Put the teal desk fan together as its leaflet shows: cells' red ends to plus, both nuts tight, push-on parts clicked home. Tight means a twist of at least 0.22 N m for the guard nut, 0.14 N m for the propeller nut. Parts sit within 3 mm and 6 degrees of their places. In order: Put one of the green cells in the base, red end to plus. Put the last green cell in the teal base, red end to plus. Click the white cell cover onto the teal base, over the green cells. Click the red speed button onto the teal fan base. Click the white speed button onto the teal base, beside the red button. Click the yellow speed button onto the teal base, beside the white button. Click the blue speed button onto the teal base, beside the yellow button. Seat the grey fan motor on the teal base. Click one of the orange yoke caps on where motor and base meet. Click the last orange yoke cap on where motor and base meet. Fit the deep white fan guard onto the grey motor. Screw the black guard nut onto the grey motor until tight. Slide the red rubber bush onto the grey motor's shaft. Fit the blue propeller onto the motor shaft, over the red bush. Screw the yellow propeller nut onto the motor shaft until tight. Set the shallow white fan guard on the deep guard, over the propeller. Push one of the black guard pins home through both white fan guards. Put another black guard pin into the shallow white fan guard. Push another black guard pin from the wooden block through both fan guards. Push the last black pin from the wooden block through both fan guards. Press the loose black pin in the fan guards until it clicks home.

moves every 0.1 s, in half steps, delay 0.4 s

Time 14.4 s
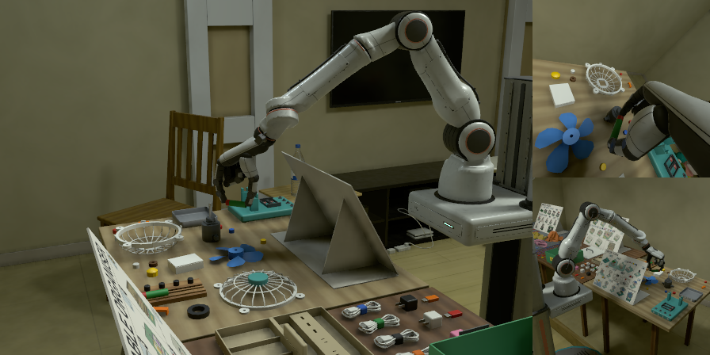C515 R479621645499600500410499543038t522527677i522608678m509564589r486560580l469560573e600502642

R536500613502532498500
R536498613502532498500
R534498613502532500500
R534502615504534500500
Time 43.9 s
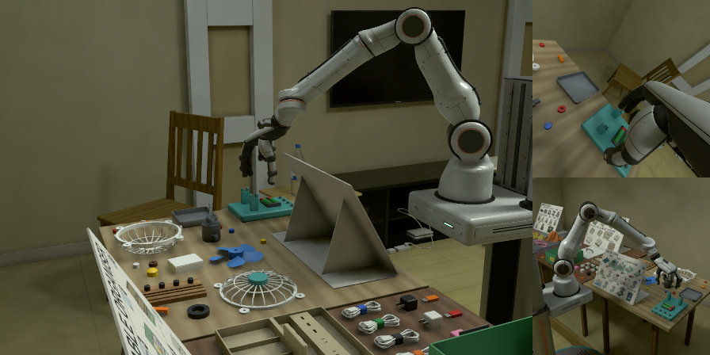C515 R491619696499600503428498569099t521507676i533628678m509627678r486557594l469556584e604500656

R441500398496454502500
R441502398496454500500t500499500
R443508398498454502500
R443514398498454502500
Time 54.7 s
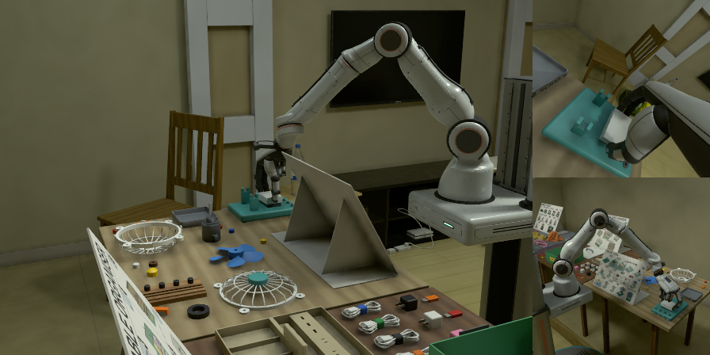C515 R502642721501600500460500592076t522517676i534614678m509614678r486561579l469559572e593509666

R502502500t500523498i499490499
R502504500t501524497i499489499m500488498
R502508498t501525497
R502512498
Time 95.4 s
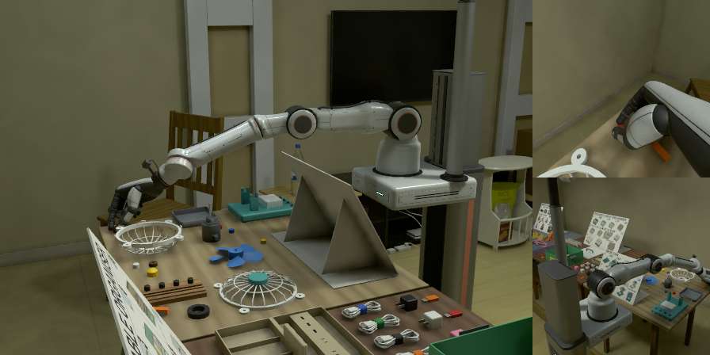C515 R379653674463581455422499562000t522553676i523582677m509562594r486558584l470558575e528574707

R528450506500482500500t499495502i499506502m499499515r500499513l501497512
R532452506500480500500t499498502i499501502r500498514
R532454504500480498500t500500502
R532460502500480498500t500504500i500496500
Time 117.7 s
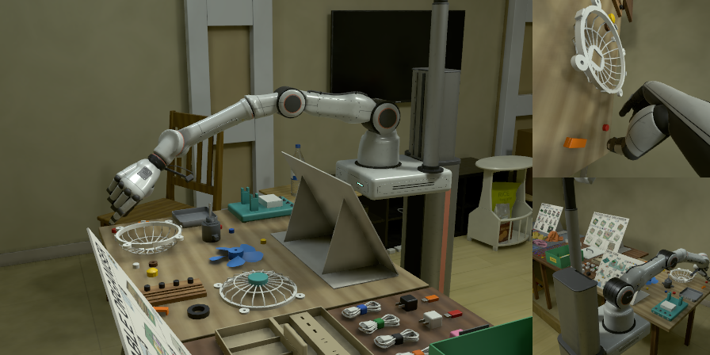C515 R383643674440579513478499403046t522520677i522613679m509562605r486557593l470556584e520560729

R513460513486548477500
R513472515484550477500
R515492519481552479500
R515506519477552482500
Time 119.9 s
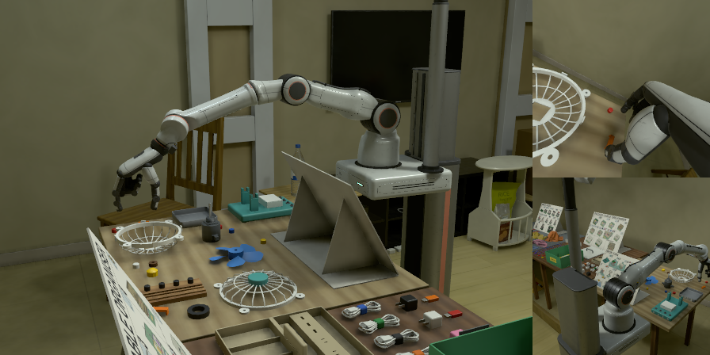C515 R395639683497600500402497480059t521511677i521623679m509561608r486557594l470556585e524550727

Rm501514499
hold
hold
hold
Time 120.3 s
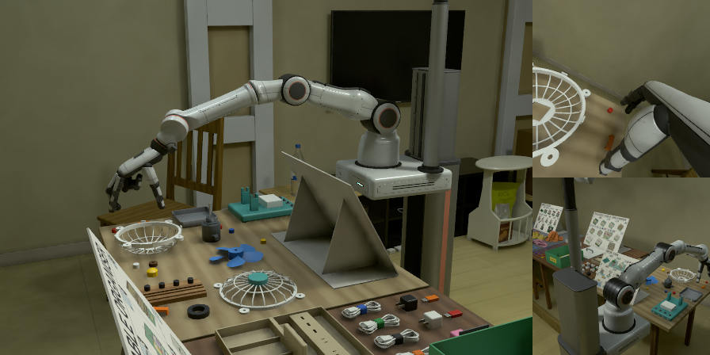C515 R395639683497600500402497480134t521485675i532645678m508635679r486557594l470556585e524550727

Ri501506498
hold
hold
hold
hold
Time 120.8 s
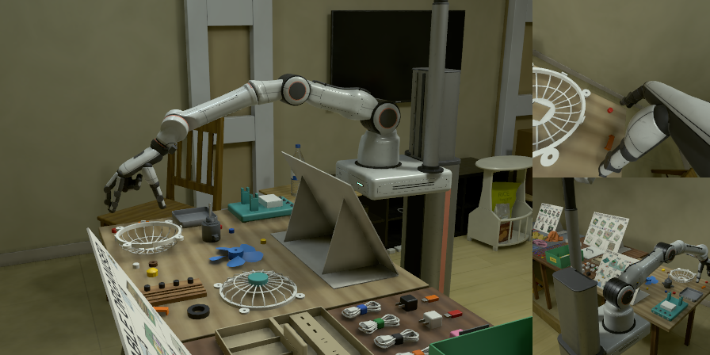C515 R395639683497600500402497480136t521484675i533643679m509649678r486557594l470556585e524550727

hold
R498508494
R495522484
R490538473
R486544469500502500500
R492544477
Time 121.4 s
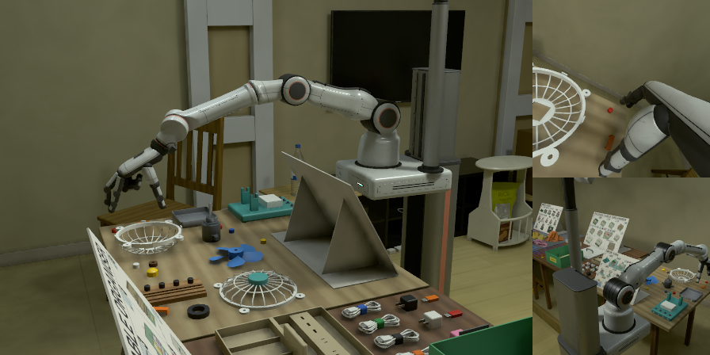C515 R395639683497600500402497480136t521484675i533645678m509649678r486557594l470556585e524550727

R497536490
R498524498
R500516500
R502508500
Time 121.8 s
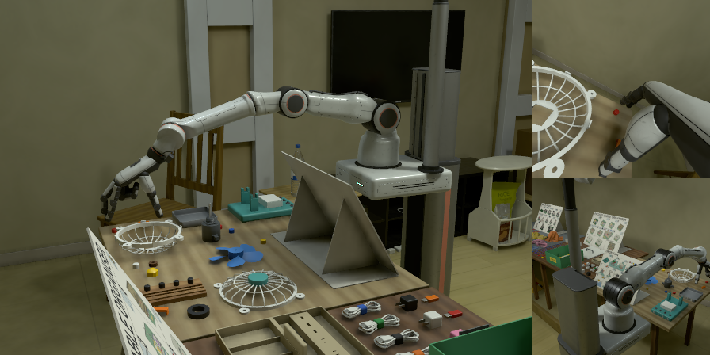C515 R392646678498600500402498481136t521484675i533645678m509649678r486557594l470556585e521563724

hold
hold
hold
hold
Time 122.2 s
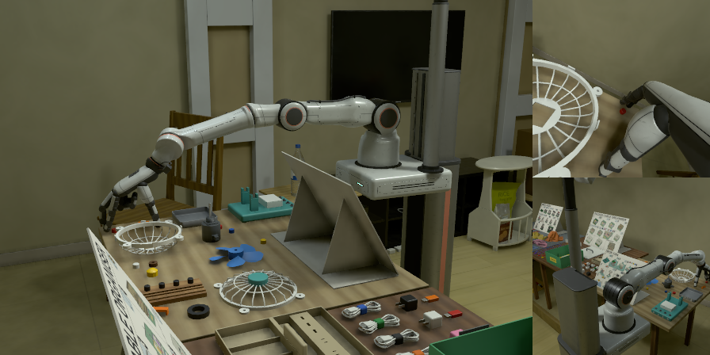C515 R392653676498600500402498481136t521484675i533645678m509649678r486557594l470556585e520571723

R506496504t500506502i500501500m500499500
R510496505t500511501i500495500m500493500
R512496505t500515501i500490500m500488500
R514500503t500511500i500490500m500488500
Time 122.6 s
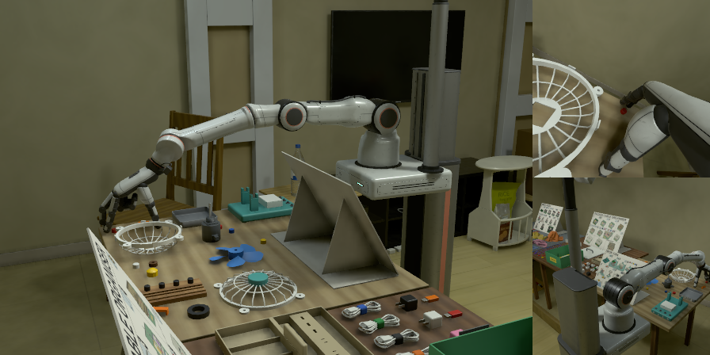C515 R392653676498600500402498481136t521484675i533645678m509649678r486557594l470556585e521571723

R514498503t500510500i500490499m500488500
R516498503t500512500i500490500m500488500
R516498505t500513500i500489500m500488500
R514498503t500511500i500488500m500488500
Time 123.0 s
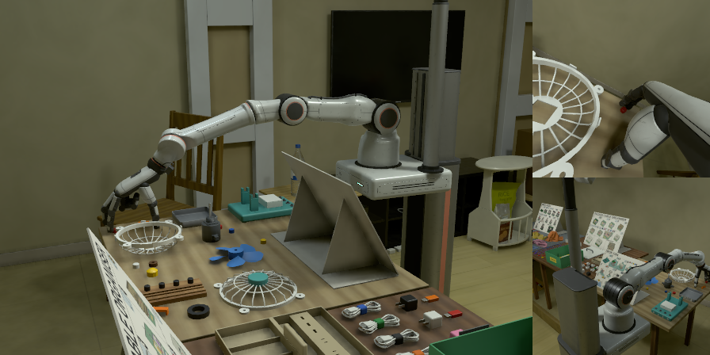C515 R393653677498600500402498481119t521498677i533637678m509640678r486557594l470556585e521566723

R512498503t500510500i500489500m500488500
R512498503t500502500i501500500m500499500
R514498505t501514499i500495500m500493499r500500497l500500498
R514498505t502527496i499487499m500487498r500500496l501500496
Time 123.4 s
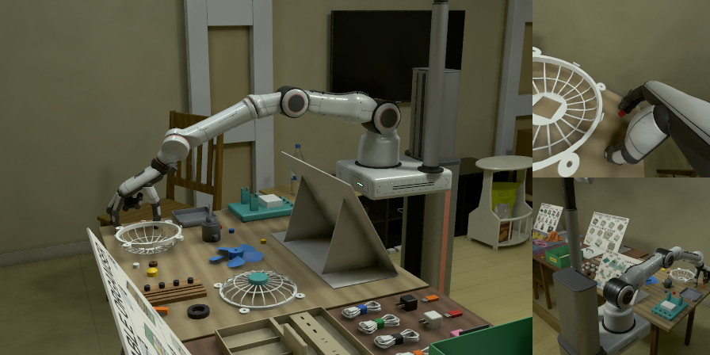C515 R396653677498600500402498481091t521511677i533624678m509625678r486557594l470556585e522560723

R514498503t502537493i498480498m499481496r500500496
R514498503t499490501i500501500m500501501r500500503l500500502
R512496503r500500503l500500503
R512498505r500500503
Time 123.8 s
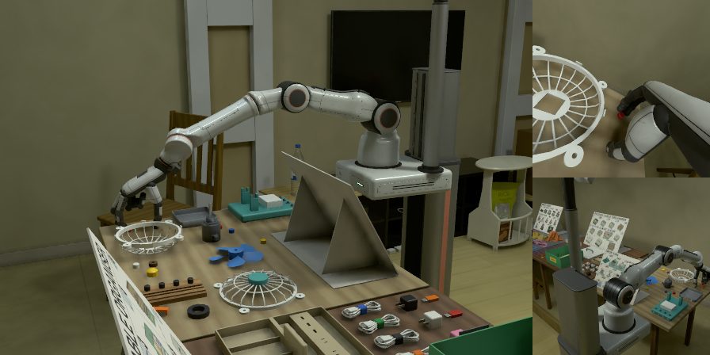C515 R398653678498600500402498481071t522524676i534616678m509615677r486557592l470556583e523555724

R514498505i501503500l500500501
R514498505t500497500
R514498503500500498500
R514498503
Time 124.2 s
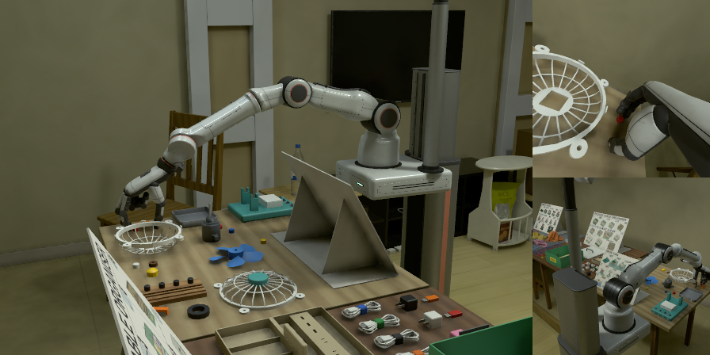C515 R400653678498600500402498481066t521524677i533612678m509612678r486557593l470556584e524551724

R512498503
R512498505
R512498503
R510498503
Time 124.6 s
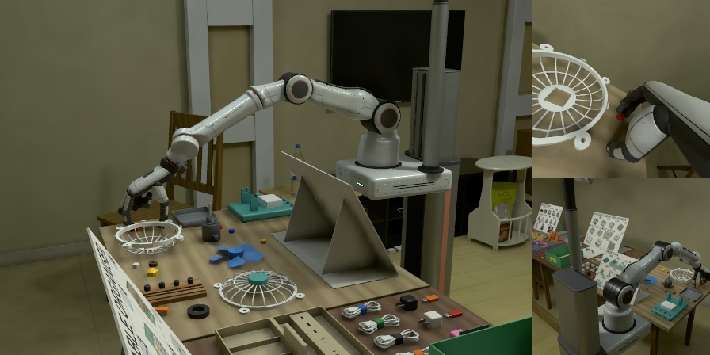C515 R403653679498600500402498481072t521520677i534613678m509613678r486557593l469556584e525548724

R506498502
R504498502
hold
hold
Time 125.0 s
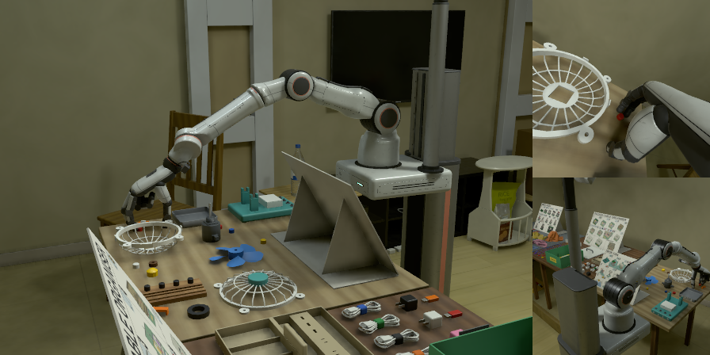C515 R405653679498600500402498481072t521519677i534613678m509613678r486557593l469556584e526545724

R500490502
R498480502
R492468505
R483462513500502500500
R470460522500506500500
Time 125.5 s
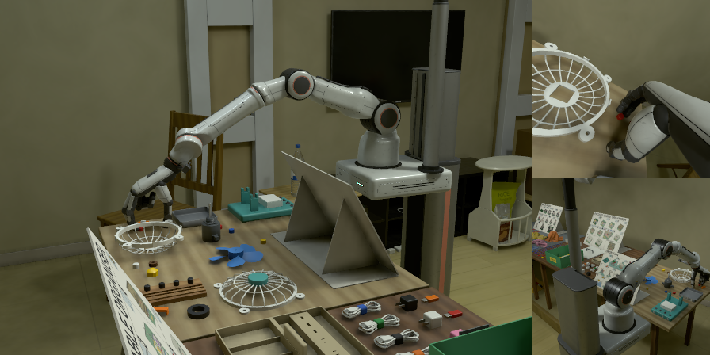C515 R406653679498600500402499481072t521519677i534613678m509613678r486557593l469556584e526545724

R464462527500506500500
R470470524500506500500
R483478515
R493488508500502500500
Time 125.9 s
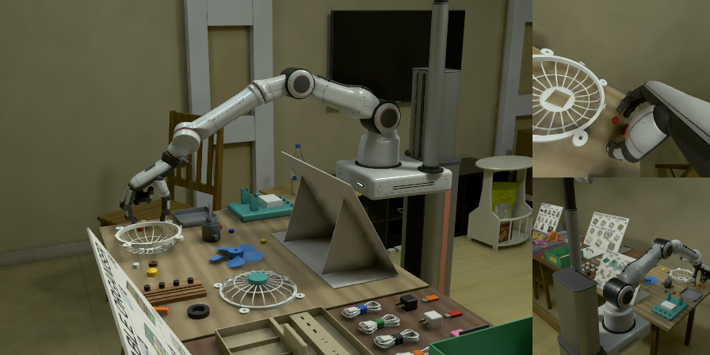C515 R403648680498600500402498482072t521519677i534613678m509613678r486557593l469556584e526544725

hold
R502500502
hold
hold
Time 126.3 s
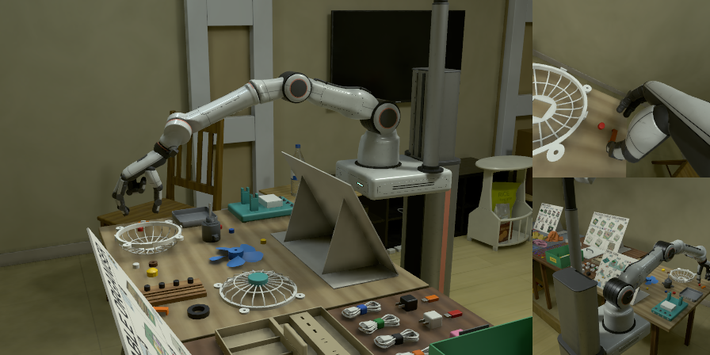C515 R397641685499600500401499486072t521519677i534613678m509613678r486557593l469556584e524548727

Rt500497501i499505502m499494498
Rt500486502i495517502m498471483
Rt500476501i493525501m499453455
Rt500472498i491522498m501459443
Rt500479497i492517496m502480454
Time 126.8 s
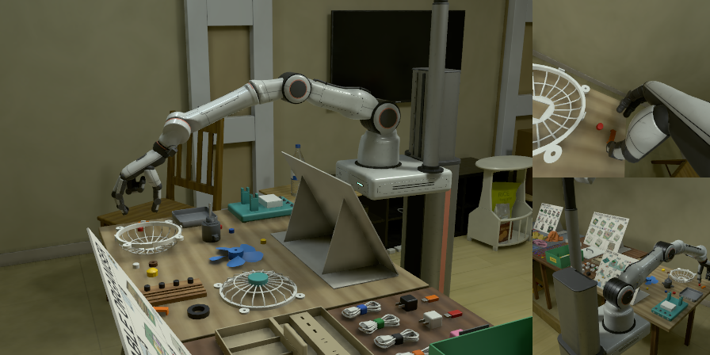C515 R397641685499600500401499486072t521519677i534613678m509613678r486557593l469556584e524548727

Rm501498476
Rm500500488
Rm500500494
hold
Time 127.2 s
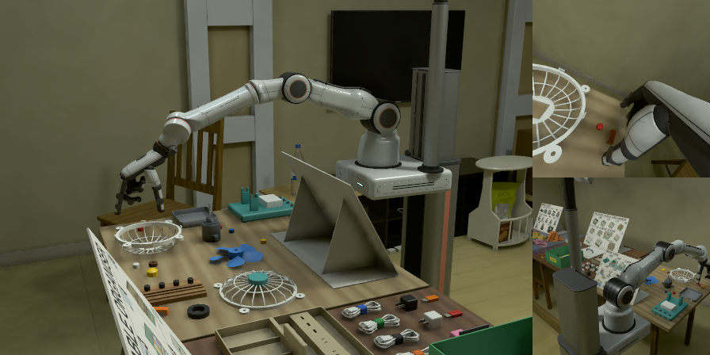C515 R397641685499600500401499486089t521491677i525640679m508563624r486557593l469556584e524548727

hold
hold
hold
hold
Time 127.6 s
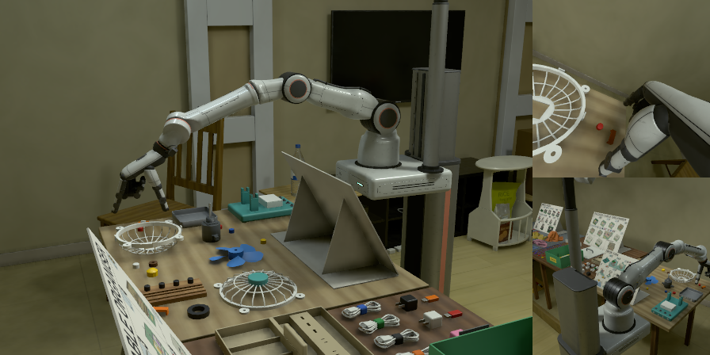C515 R397641685499600500401499486099t521485675i521647677m509562607r486557593l469556584e524548727

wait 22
R502502494t500505501i500499500
R503508486t500512501i500493501
R506514478t500516501i500489501
R506516476t500514501i500492500
R506518476t500513500i500494498
R506518478t500513500i500492499
R503516484t500512500i500489500
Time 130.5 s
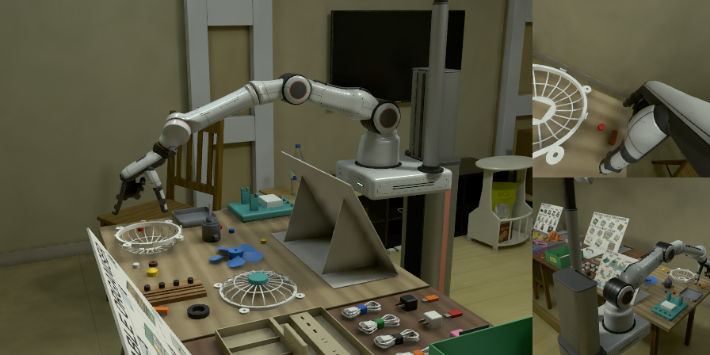C515 R397642683499600500401499486090t521490676i522641678m509562606r486557593l469556584e524549726

R503518492t500511500i500487500
R502516498t500510500i500488500
R502514500t500509500i500489500
R502512502t500509500i500488500
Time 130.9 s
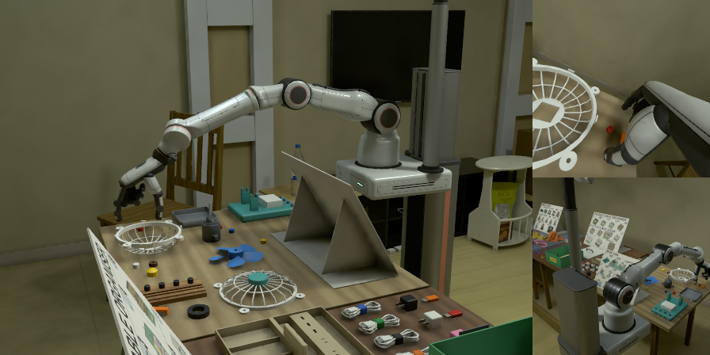C515 R398647678499600500401499486063t521511677i522628678m509562606r486557593l469556584e524554723

R502510502t500509500i500488500
Rt500509500i500488500
Rt500509500i500494500
Rt501507499i501491499m500500498r500500499l501500499
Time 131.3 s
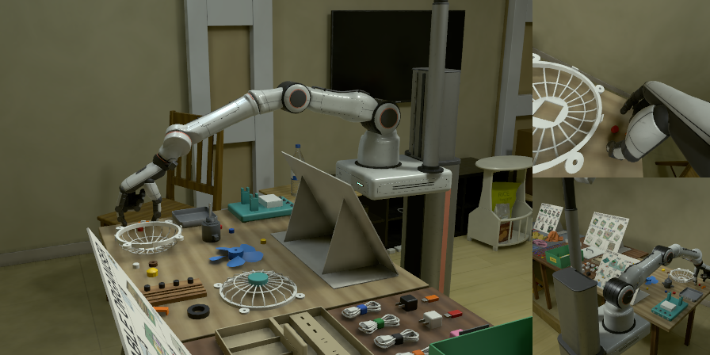C515 R398651677499600500401499486043t521523677i522613678m509562606r486557593l469556584e523556723

Rt500499500i499498500m500500499r500500501l501500500
Rt500501500i500498500
Rt501514497i501487497m500500498r500500498l500500498
Rt500501500i500498500m500500501r499500500l500500501
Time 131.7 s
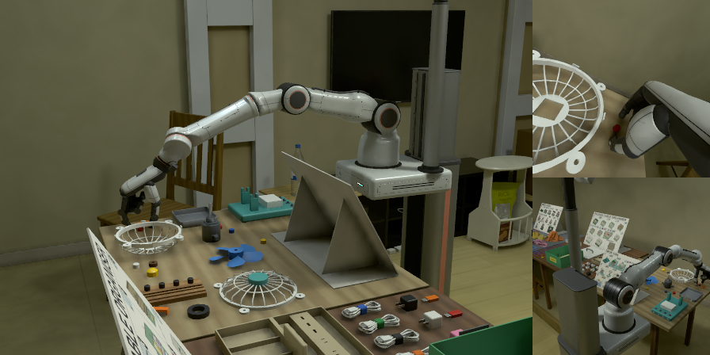C515 R398652677499600500401499486027t521533677i522601678m509562606r486557593l469556584e523557723

Rt500506499i500493499m500501500r499500499l500500499
Rt499493502i498506502m500500502r500500501l500500501
R502502502i499504501r500500501
R504506504m500500501
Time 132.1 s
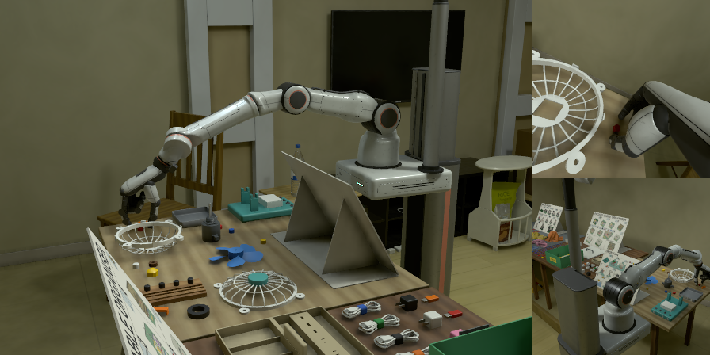C515 R398652677499600500401499486019t522538676i522595677m509561604r486557593l470556584e523557723

R504506504500498502500
R502504504
R502502502
hold
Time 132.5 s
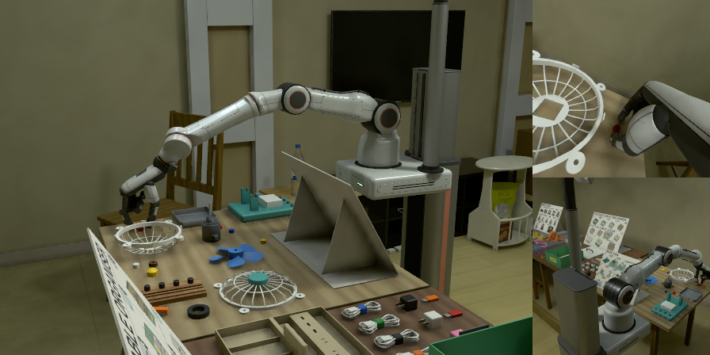C515 R398652677499600500401499486020t521537677i522595678m509562605r486557594l469556584e523557723

hold
R502500502
Rt500505500i500496500
Rt500507500i500494500
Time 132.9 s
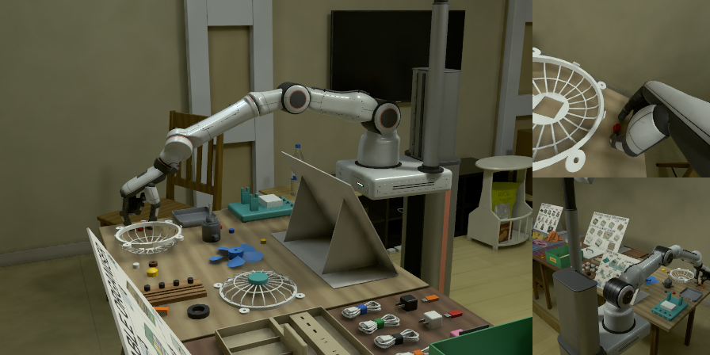C515 R398653677498600500401498485021t521536677i522596678m509562605r486557594l469556584e523556723

Ri500494500
Rt500506500i500493500
Rt500506500i500493500
Rt500506500i501493500
R502500502t500507499i501493499
Rt500507499i501493499
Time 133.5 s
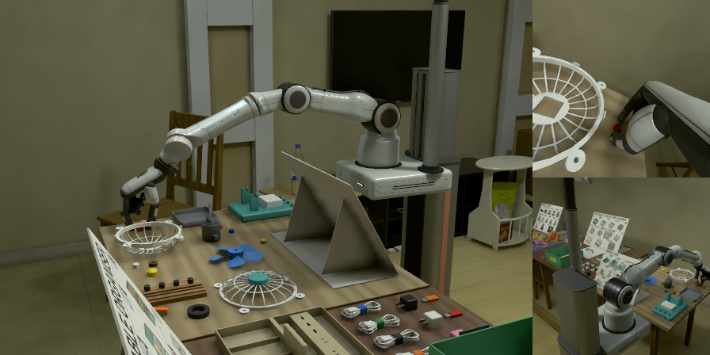C515 R398653677498600500401498485014t521541677i522591679m509562605r486557594l469556584e523556723

Rt500502499i500498499
Rt500506498i500495498m500500499r500500499l501500499
Rt501509497i501492497m500500496r500500496l501501496
Rt501512497i502490497m500499495
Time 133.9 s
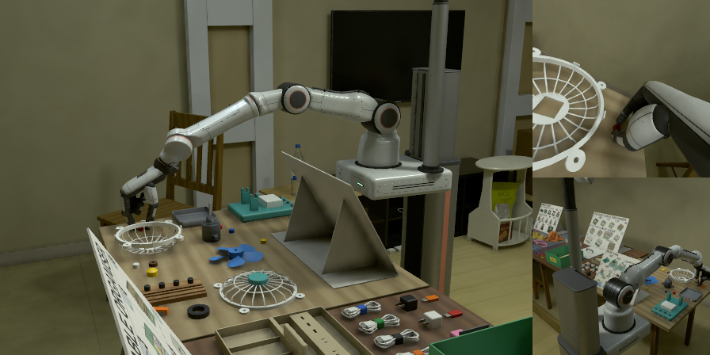C515 R398653677498600500401498485004t521547677i523582678m509562605r486557594l469556584e523556723

Rt501511497m500500495r500500496l501501496
Rm500500495r500500496l501501497
Rm500500496r500501496l501501497
Rm500500496r500501496l500501497
Rm500500496r500501496l500501497
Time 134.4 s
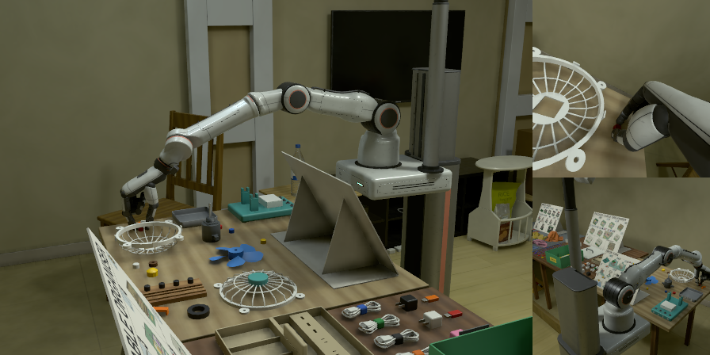C515 R398653677498600500401498485002t521548676i523581678m509562602r486557590l470556581e523556723

R502498500
R502494500m500500496r500501496l500501497
R502488500
R502484502m500501496r499501497l500501497
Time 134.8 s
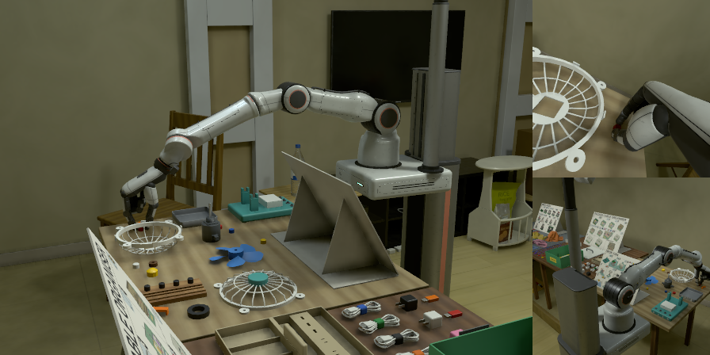C515 R398653677498600500401498485002t521549676i523581678m509562596r486558585l470558577e523556723

R502486502
R502492502m500502498r499502499
hold
hold
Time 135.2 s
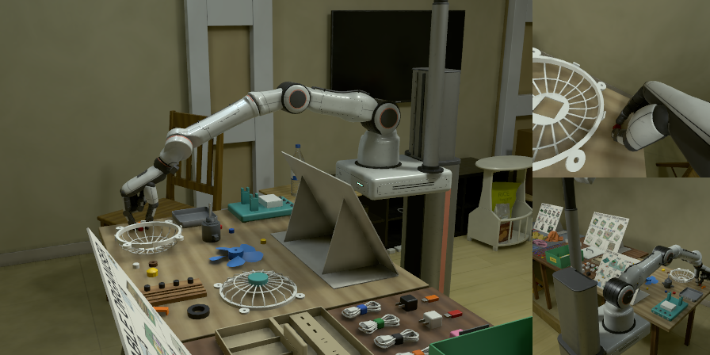C515 R398652677498600500401498485002t521549676i523581678m509562592r486558581l469559573e523555723

hold
R504490502
R506480502500502500500
R522468508500508500500
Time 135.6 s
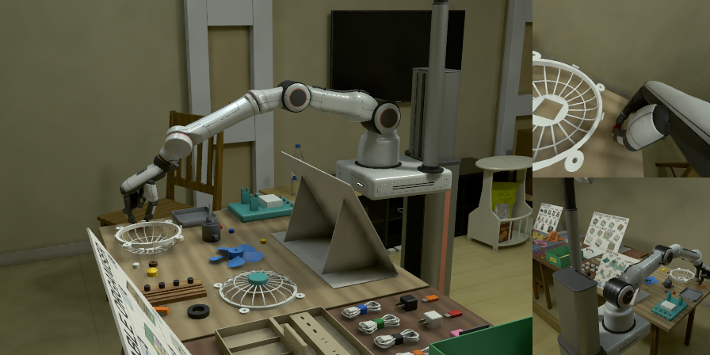C515 R398651677498600500401498485003t521549676i523581678m509564589r485560580l469560572e523555723

R541462513500516500500
R565452521500524500500
R580446524500528498500
R592438527500532498500
R596436531502536498500
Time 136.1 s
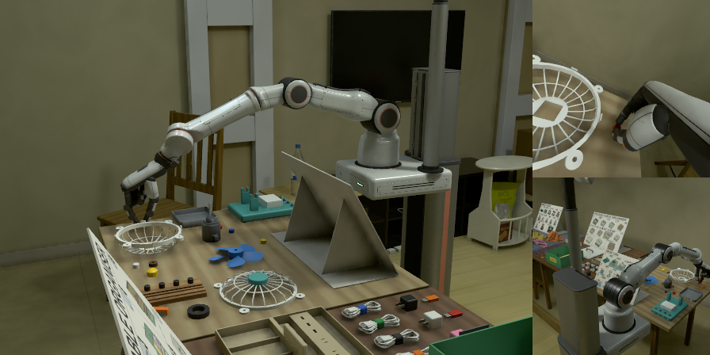C515 R399648678498600500401498488003t521549676i523581678m509564589r485560580l469560572e525550723

R602440531502538498500
R604450534502538496500
R608462534502540496500
R612472536502542496500
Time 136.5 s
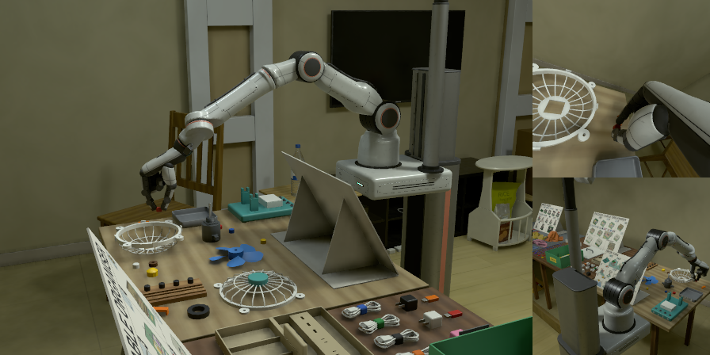C515 R415636683497600499400498508003t521549676i523581678m509564589r485560580l469560572e536528724

R614484536504544494500
R614492536502542494500
R616496536502542494500t502509498r500501499
R616498538502544496500
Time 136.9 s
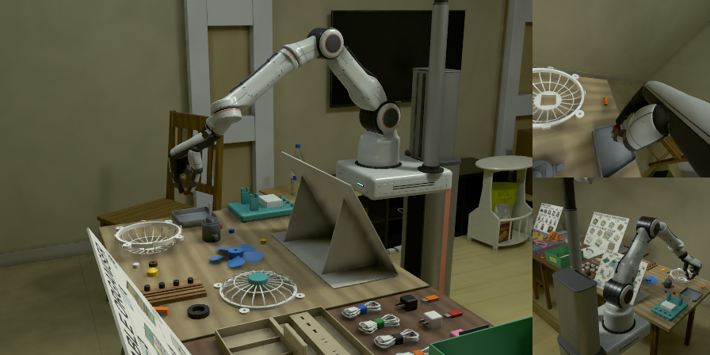C515 R437625689496600499407497537003t521549676i523581678m509564589r485560580l469560572e552510726

R616500536502544496500
R618502537502544494500
R616502536500544494500
R616502536500544496500
